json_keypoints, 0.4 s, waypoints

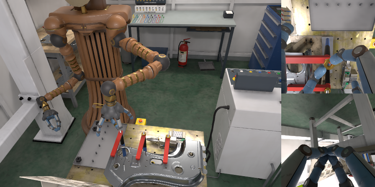R 467 -279 -5, 58 58 -58, -7 74 67, 6, tips 0 -14 178, 11 -2 179, 1 11 178, -10 -1 179. L 696 315 327, 0 0 -100, -76 -65 0, 20, tips 0 19 163, 115 0 177, 0 -20 162, -115 0 177. Base. Camera 1513 615 1233, -78 -12 -62, -12 99 -5
{"right": {"points": [397.2, -348.4, 64.4, 467.7, -288.9, -13.4, 465.9, -269.6, 4.1], "thumb": [0.0, -14.4, 178.2], "index": [11.1, -2.3, 178.8], "middle": [0.8, 11.3, 178.5], "ring": [-10.4, -0.7, 179.0]}, "left": {"points": [695.6, 315.0, 447.1, 680.6, 301.8, 327.1, 710.9, 327.9, 327.1], "thumb": [0.0, 19.3, 162.7], "index": [115.0, 0.0, 176.8], "middle": [0.2, -20.3, 162.4], "ring": [-115.4, -0.4, 177.4]}, "base": [0.0, 0.0, 0.000]}

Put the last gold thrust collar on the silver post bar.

{"right": {"points": [397.2, -348.5, 63.2, 467.4, -286.6, -12.5, 466.1, -271.8, 0.9], "thumb": [0.0, -12.1, 176.9], "index": [7.4, -2.3, 177.0], "middle": [0.7, 7.7, 176.5], "ring": [-6.2, 0.0, 176.6]}, "left": {"points": [702.3, 348.8, 443.9, 692.7, 341.1, 323.9, 711.8, 357.7, 323.9], "thumb": [0.0, 14.4, 159.5], "index": [116.0, 0.0, 176.8], "middle": [0.1, -13.8, 158.2], "ring": [-115.3, -0.3, 177.5]}, "base": [0.0, 0.1, 0.000]}
